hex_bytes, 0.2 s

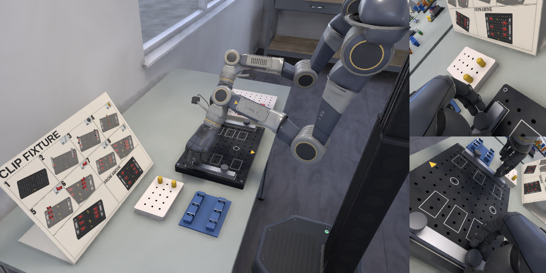R 85 675 1063, 0 100 0, -38 0 -92, 29, tips 15 25 124, 24 69 126, 6 69 125, -10 40 66, -22 39 59. L -21 676 782, -1 100 1, 66 0 75, 28, tips 15 -25 124, 23 -68 126, 7 -69 125, -10 -40 66, -21 -40 59. Base. Camera 709, 1 59 81, 100 -1 0

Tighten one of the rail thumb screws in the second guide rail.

8017FD7FE81580A3DDCE48068427FF8007B48008007BF80180080080080080080080380E7FC8157F33CACD57FF7CB80080084C8008008427FF800800800800800800800800800
